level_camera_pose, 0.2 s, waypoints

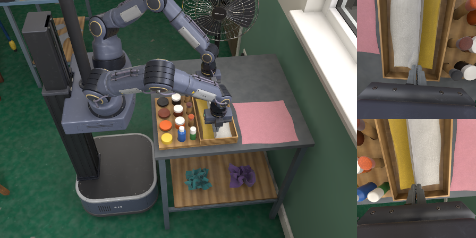R 152 1173 949, -1 100 8, 100 0 9, 2. L 126 1173 1167, 0 100 -8, -100 0 -10, 2. Base. Camera 1238, -1 76 65, 100 1 0
R538793487499600508600500509002 L532793542500600492400500490002 B500500500

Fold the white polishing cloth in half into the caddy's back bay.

R535797487499600508600500509004 L528796541500600492400500490004
